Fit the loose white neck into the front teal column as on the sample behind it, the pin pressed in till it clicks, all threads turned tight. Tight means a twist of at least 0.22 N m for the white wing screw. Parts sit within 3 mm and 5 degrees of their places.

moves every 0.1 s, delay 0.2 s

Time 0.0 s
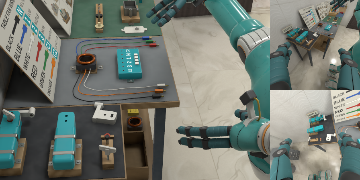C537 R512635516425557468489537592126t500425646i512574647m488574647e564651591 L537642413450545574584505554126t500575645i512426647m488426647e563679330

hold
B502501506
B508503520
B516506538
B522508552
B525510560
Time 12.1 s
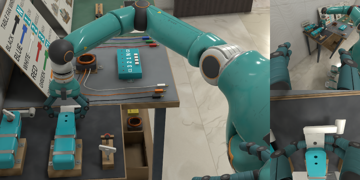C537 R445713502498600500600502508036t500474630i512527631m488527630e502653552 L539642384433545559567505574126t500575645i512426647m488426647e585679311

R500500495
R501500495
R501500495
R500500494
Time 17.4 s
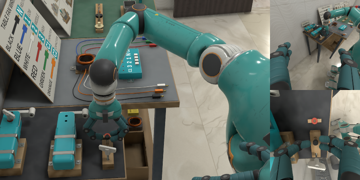C537 R476714479500600500600500507019t500481630i512518631m488518631e500655550 L539642384433545559567505574126t500575645i512426647m488426647e585679311

Rt500504500i500496500m500496500
Rt500505500i500495500m500495500
Ri500495500m500495500
Rt500503500i500495500m500495500
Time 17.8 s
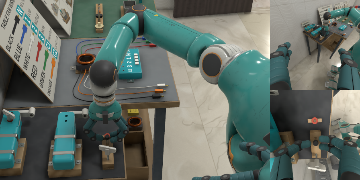C537 R476715479500600500600500507014t500484630i512515631m488515631e500655550 L539642384433545559567505574126t500575645i512426647m488426647e585679311

Rt500503500i500495500m500495500
Rt500503500i500495500m500495500
Rt500504500i500495500m500495500
Rt500499500i500500499m500495500
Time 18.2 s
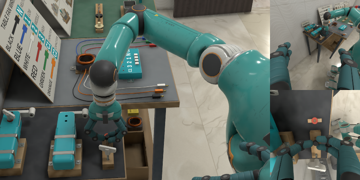C537 R476715479500600500600500507005t500488630i512510631m488509631e500655550 L539642384433545559567505574126t500575645i512426647m488426647e585679311

Rt500501498i500498498m500499499
Rt500502498
Rt500503498i500497499
hold
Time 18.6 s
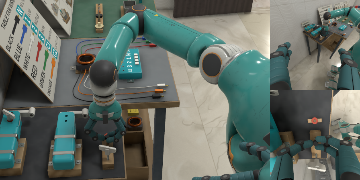C537 R476715479500600500600500507003t500488629i512509631m488507630e500655550 L539642384433545559567505574126t500575645i512426647m488426647e585679311

hold
R500497500m500499500
R500493500
R499486501
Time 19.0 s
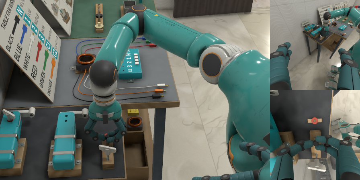C537 R476714479500600500600500507003t500488629i512509631m488507630e500655550 L539642384433545559567505574126t500575645i512426647m488426647e585679311

R497481502
R490478505
R482477510
R470478516
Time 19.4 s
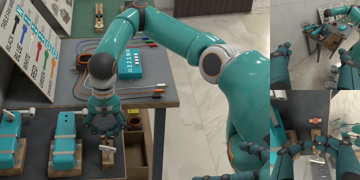C537 R474707480500600500600500507003t500488629i512509631m488507631e501650550 L539642384433545559567505574126t500575645i512426647m488426647e585679311

R462480521
R458483524
R457487524500500501500
R462493521i500497498m500499499
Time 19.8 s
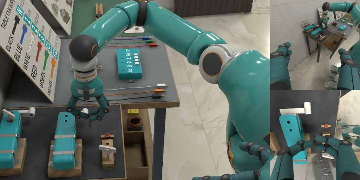C537 R459698489501600500600499507003t500488629i512509631m488507631e501647550 L539642384433545559567505574126t500575645i512426647m488426647e585679311

R470499517
R480502511
R489503505i500497499
R495502502
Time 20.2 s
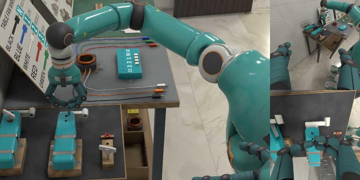C537 R446697496501600499600499507002t500488629i512509630m488507630e499650548 L538642384433545559567505574126t500575645i512426647m488426647e585679311

R499501501
hold
hold
hold
R502501501
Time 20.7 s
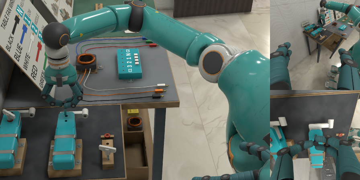C537 R445697496500600500600500507002t500488629i512509631m488507630e498651548 L539642384433545559567505574126t500575645i512426647m488426647e585679311

R503501501
R502501501
R500502500
R500503499
R500503498
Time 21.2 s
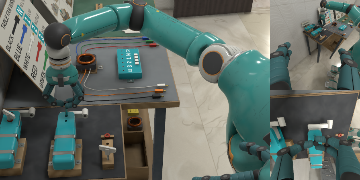C537 R446698497500600500600500507002t500488629i512509631m488507630e499650548 L539642384433545559567505574126t500575645i512426647m488426647e585679311

R500504499
R500505500
R501505501
R501505500
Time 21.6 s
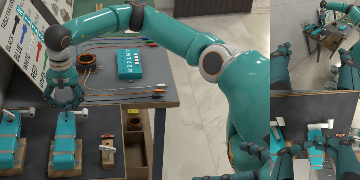C537 R446699496500600500600500507002t500488629i512509631m488507630e499651548 L539642384433545559567505574126t500575645i512426647m488426647e585679311

R500504500
R499504500
R498504500501500498500
R498503499502500496500
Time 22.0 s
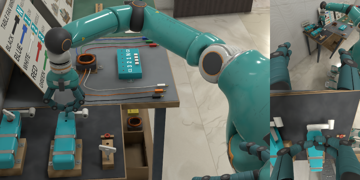C537 R446701497500600500600500507002t500488629i512509631m488507630e499651549 L539642384433545559567505574126t500575645i512426647m488426647e585679311

hold
R500501500501500499500
hold
R500501500
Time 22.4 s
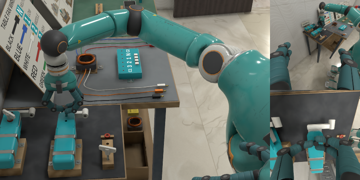C537 R445702496504600502600496507002t500488629i512508631m488507630e497654547 L538642384433545559567505574126t500575645i512426647m488426647e585679311

Rt500502500
Rt500501500i500499499
Rt500499500i500501500m500501500
Rt500498500i500502500m500503500
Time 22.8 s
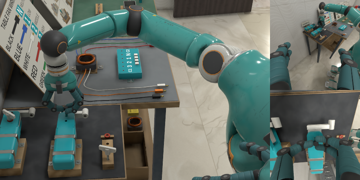C537 R446702496504600502600496507002t500488629i512508631m488507630e497654546 L539642384433545559567505574126t500575645i512426647m488426647e585679311

Rt500496500i500504500m500504500
Rt500495500i500505500m500505500
Rt500497500i500506500m500507500
Ri500504500m500505501
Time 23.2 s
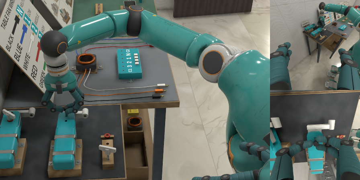C537 R446702496504600502600496507010t500484629i512512631m488510630e497654546 L539642384433545559567505574126t500575645i512426647m488426647e585679311

Ri500502500
hold
R500499500
R500494500499500501500
R501490500498500502500
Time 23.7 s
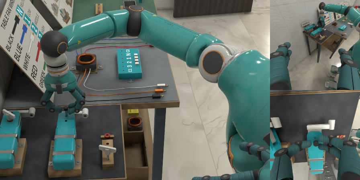C537 R446702496504600502600496507015t500483629i512516631m488515631e497654546 L539642384433545559567505574126t500575645i512426647m488426647e585679311

R504489501499500503500
R507491501499500503500
R510496501
R510502501
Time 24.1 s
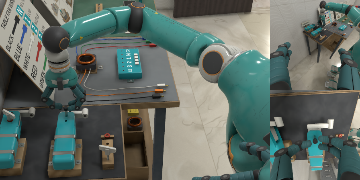C537 R447698497500600500600500507015t500483629i512516631m488515631e500649549 L539642384433545559567505574126t500575645i512426647m488426647e585679311

R507507501
R503511500
R500513500t500500501
R500516500
